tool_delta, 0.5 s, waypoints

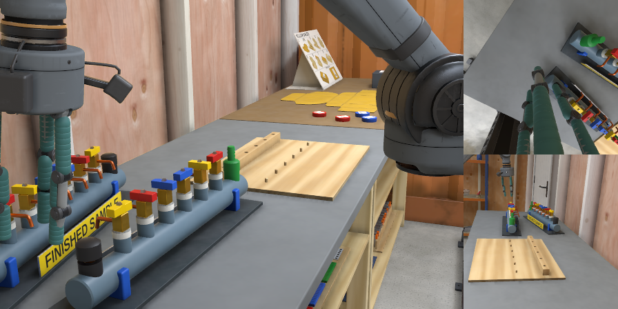R -228 231 566, -13 99 3, -86 -13 49, 50. Base. Camera 397, -1 27 96, 100 2 0

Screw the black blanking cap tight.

R410507525515498470500 B500500500
